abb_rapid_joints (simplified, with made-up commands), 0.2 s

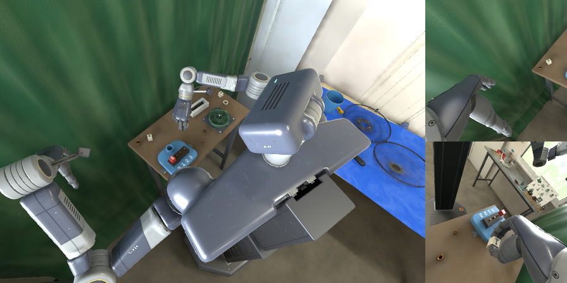R joints 11 80 -82 61 114 -89 -85, 459 27 117, 0 0 -100, -70 71 0, 16, tips 15 33 124, 24 64 125, 6 64 125, -10 40 59, -21 40 54. L joints 95 81 -41 99 87 -103 -1, 354 476 325, 0 0 -100, -100 0 0, 96, tips 15 12 123, 21 -106 124, 4 -106 125, -13 -107 122, -28 -104 102. Torso joints 598. Base. Camera -63 297 956, 39 -34 -86, -53 -84 9
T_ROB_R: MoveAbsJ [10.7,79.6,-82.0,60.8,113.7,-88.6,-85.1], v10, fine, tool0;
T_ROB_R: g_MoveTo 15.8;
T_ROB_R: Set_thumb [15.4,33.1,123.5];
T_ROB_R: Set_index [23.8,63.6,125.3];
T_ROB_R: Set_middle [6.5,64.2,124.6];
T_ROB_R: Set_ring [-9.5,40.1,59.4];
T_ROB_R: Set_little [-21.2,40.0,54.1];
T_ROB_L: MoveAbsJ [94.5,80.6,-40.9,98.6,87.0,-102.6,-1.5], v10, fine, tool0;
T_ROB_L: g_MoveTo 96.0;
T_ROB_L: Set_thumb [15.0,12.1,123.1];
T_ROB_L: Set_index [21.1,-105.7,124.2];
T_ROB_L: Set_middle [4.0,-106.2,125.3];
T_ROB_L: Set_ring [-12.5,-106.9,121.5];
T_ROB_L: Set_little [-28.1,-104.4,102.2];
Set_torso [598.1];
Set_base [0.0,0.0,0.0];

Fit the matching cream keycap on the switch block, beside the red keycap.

T_ROB_R: MoveAbsJ [3.9,80.4,-82.6,57.2,114.8,-94.0,-93.8], v200, fine, tool0;
T_ROB_R: g_MoveTo 0.9;
T_ROB_R: Set_thumb [16.8,51.4,117.3];
T_ROB_R: Set_index [22.4,54.2,122.4];
T_ROB_R: Set_middle [5.9,54.9,121.0];
T_ROB_R: Set_ring [-9.6,40.6,57.7];
T_ROB_R: Set_little [-21.1,40.5,53.1];
T_ROB_L: MoveAbsJ [94.5,80.7,-40.9,98.5,87.1,-102.7,-1.5], v10, fine, tool0;
Set_base [-0.1,-0.1,0.0];
